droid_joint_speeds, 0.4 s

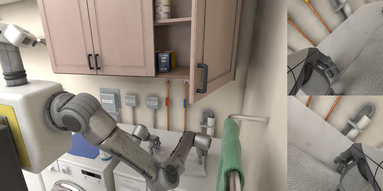R joints 14 38 2 75 41 -52 -8, 635 -574 24, 6 0 -100, 100 0 6, 63, tips 13 16 134, 24 107 136, 7 85 135, -11 82 131. L joints 66 -16 -100 42 30 -52 93, 620 -284 22, 6 -1 -100, -97 22 -6, 45, tips 14 -20 134, 25 -81 135, 7 -82 135, -11 -82 131. Torso joints 889. Camera -328 -644 754, 87 38 -32, 39 -92 -5

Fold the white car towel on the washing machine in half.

[-0.04, 0.00, 0.01, 0.04, 0.00, -0.01, 0.01, 0.46, 0.000, 0.009, 0.000, 0.000, 0.000, 0.000, 0.000, -0.015, 0.000, 0.000, -0.012, 0.000, 0.00, 0.00, 0.00, 0.00, 0.00, 0.00, 0.00, 0.57, 0.000, -0.003, 0.001, 0.000, 0.000, 0.000, 0.000, 0.000, 0.000, 0.000, 0.000, 0.000, 0.000]
